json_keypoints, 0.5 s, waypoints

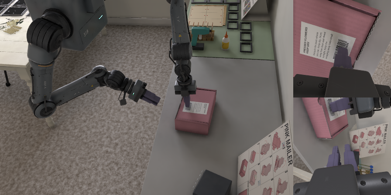R 375 -77 165, 88 5 -47, 47 2 88, 13. L 496 13 92, 11 -6 -99, -98 -17 -10, 0. Base. Camera 779 -989 1131, -32 65 -68, 93 35 -10
{"right": {"points": [269.1, -82.9, 221.1, 367.4, -77.8, 150.5, 382.8, -77.1, 179.9]}, "left": {"points": [483.0, 20.8, 211.1, 486.3, 11.8, 91.1, 505.9, 15.1, 93.0]}, "base": [0.0, 0.0, 0.000]}

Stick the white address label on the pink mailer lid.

{"right": {"points": [269.3, -82.7, 221.0, 367.6, -77.6, 150.4, 383.1, -77.0, 179.8]}, "left": {"points": [482.1, 21.3, 200.0, 485.3, 12.2, 80.0, 505.0, 15.5, 81.9]}}
